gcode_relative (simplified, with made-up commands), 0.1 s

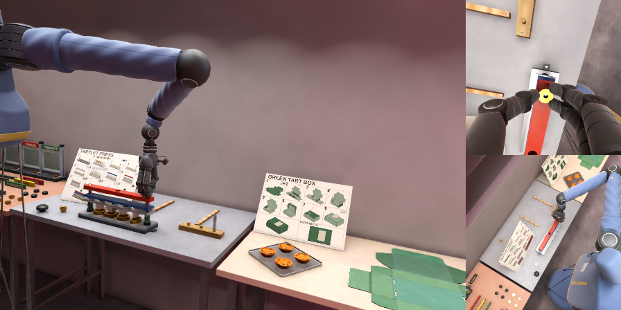R 439 -523 980, 0 0 -100, -100 4 0, 15, tips 0 -18 176, 15 19 178, -15 20 178. Base. Camera -900 -1172 1419, 96 20 -17, 22 -97 7

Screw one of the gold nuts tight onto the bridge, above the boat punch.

G91 G1 X-0.1 Y-0.8 Z-0.5 A0.1 B0.0 C-10.3 S0.5
